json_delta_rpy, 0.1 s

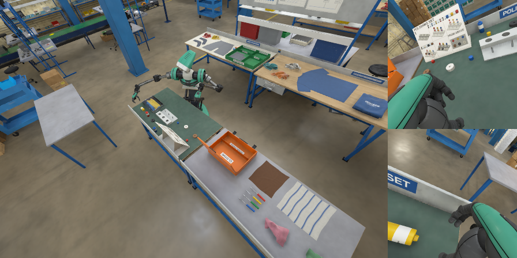R 517 -716 112, 11 15 -98, 74 -67 -2, 57, tips 15 11 124, 24 83 125, 6 83 125, -10 40 67, -21 39 60. L 450 203 183, 6 -19 -98, -98 19 -9, 23, tips 15 -21 124, 15 -73 125, 6 -43 74, -10 -40 66, -21 -39 60. Base. Camera 2037 787 1656, -58 -25 -78, -26 96 -12

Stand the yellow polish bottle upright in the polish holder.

{"right": {"position": {"x": 3.0, "y": 2.4, "z": -1.7}, "rotation": {"roll": 1.0, "pitch": -1.4, "yaw": 1.1}}, "left": {"grip": 0.23}}
